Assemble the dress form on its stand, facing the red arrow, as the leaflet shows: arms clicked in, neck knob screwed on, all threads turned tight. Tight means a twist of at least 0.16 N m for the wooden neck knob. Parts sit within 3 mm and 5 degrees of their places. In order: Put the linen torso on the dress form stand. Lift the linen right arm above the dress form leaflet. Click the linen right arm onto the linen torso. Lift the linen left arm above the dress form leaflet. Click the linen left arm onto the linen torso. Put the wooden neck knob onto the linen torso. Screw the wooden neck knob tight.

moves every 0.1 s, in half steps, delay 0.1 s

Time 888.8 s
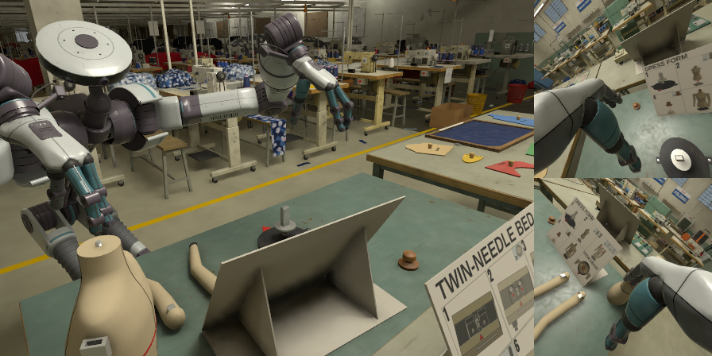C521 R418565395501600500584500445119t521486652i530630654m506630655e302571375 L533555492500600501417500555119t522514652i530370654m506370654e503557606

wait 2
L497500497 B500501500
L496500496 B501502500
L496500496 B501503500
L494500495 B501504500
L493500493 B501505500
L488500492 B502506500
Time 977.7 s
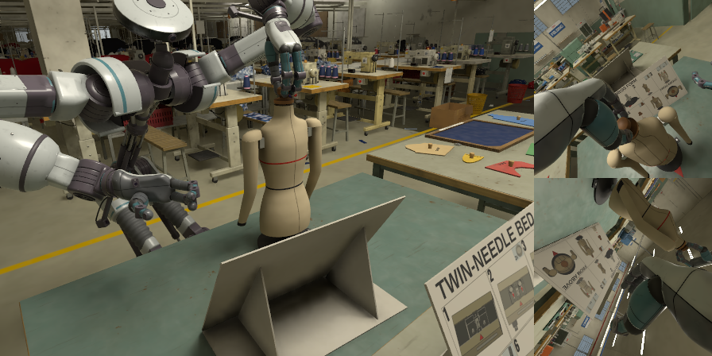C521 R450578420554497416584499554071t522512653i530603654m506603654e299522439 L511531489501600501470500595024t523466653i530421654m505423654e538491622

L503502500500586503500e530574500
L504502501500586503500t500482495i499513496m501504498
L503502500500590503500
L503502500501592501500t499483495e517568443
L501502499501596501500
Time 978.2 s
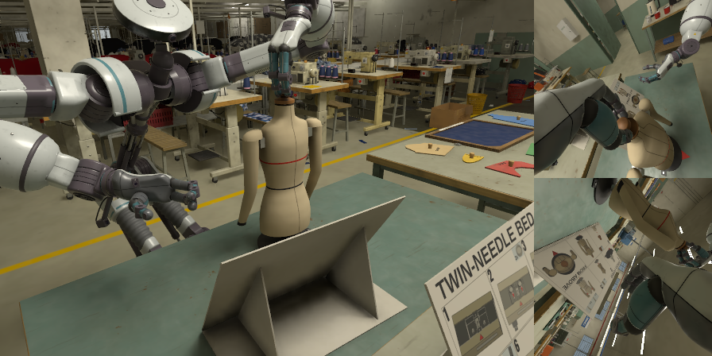C521 R450578420554497416584499554071t522512653i530603654m506603654e299522439 L511531489501600500547500588024t523466653i530421654m506423654e544510616

L500502500501602501500e501546406
L499504499501608501500
L499502499503608500500t500481495i499514496e481522381
L500502497503602500500
L500502497503590500500e471502404
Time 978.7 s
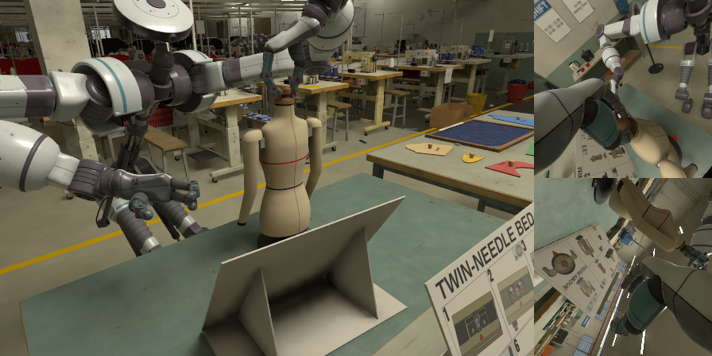C521 R450578420554497416584499554071t522512653i530603654m506603654e299522439 L511531489499600499599501514024t522466653i530421654m506423654e542520590

L500502500504564498500
L500502500503530497500
hold
hold
hold
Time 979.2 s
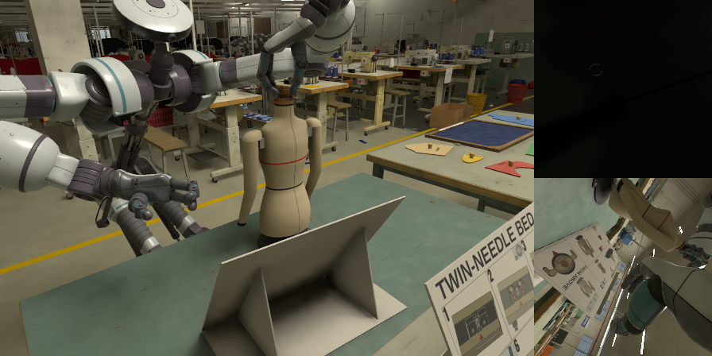C521 R450578420554497416584499554071t522512653i530603654m506603654e299522439 L511531489500600500599500485024t522466653i530421654m506423654e539519581

hold
Lt500487497i500510497m500504499
L500500500t500496499i500503499m500501500
L499500501500496500500t500501500i500499500m500499500
L500500500500490500500
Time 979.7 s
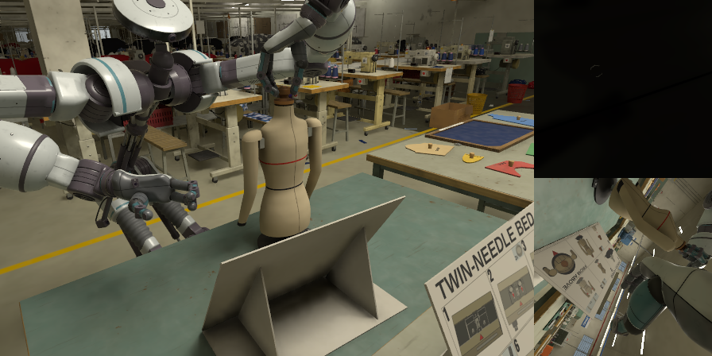C521 R450578420554497416584499554071t522512653i530603654m506603654e299522439 L511531489500600500599500487026t522468653i530420654m506422654e539519581

L501500501500472500500i500499500m500499500
L501500501500450500500t500501500m500499500e517494553
L501500501500422500500t500503500i500497500m500497500
L501498501499404499500t500505500i499494500m500493500e524484605
L503498503497394500500t500503500i499494500
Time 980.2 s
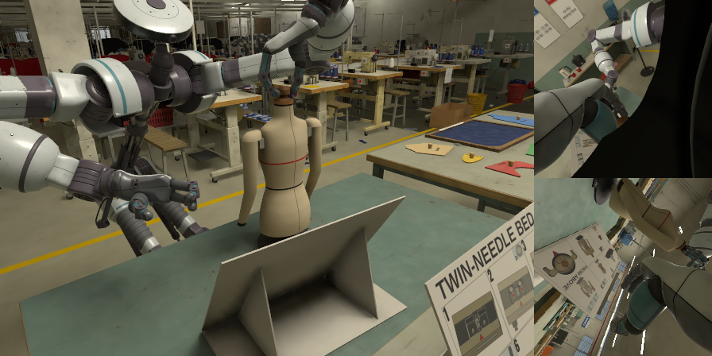C521 R450578420554497416584499554071t522512653i530603654m506603654e299522439 L511532488501600502592498539034t522471653i530415655m506417654e543517597

L500498503496392502500t499500500i499496500e511466616
L500498500496398502500t500499500i500499500
L499496499496404502500i500501500e491442584
L499498499497408500500
L499498501497412500500
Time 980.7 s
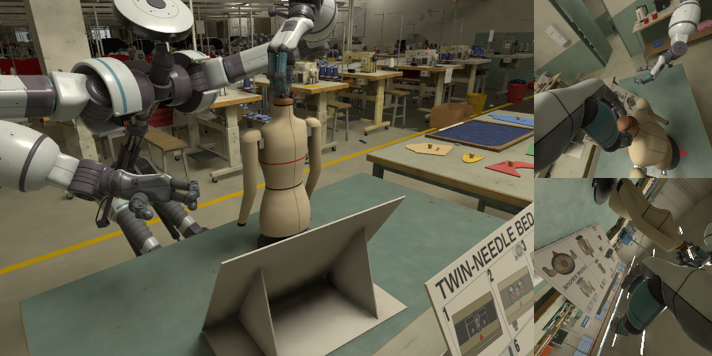C521 R450578420554497416584499554071t522512653i530603654m506603654e299522439 L511531489500600502525498597038t522471653i529413655m506413654e542504620

L499498501496414499500e475430534
L500500500497414497500
L500498500499414499500e475442488
L499500499499410499500e494486456
L500500497499406499500e501508428
